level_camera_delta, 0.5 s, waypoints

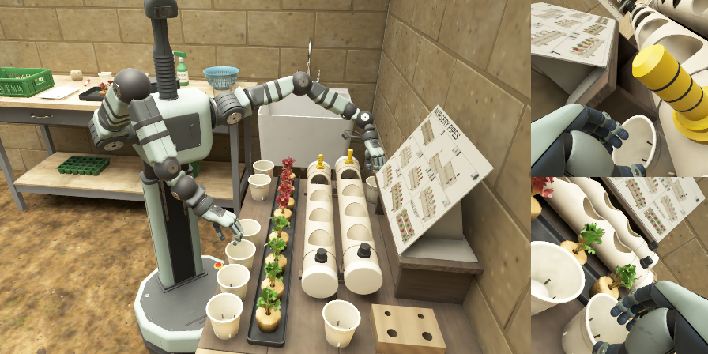R -102 683 837, 14 99 -3, 96 -14 -24, 32, tips 13 16 104, 17 61 105, 4 62 105, -10 62 102. L 414 679 1239, 5 99 -14, -28 15 95, 31, tips 13 -17 104, 18 -61 105, 4 -61 105, -10 -62 102. Base. Camera 796, 0 50 87, 100 0 0

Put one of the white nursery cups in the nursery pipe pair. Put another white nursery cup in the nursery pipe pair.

R500501499500500500501t500500500i500500500m500500500r500500500 L498503500500502500501t500500500i500500500m500500500r500500500 B500500500
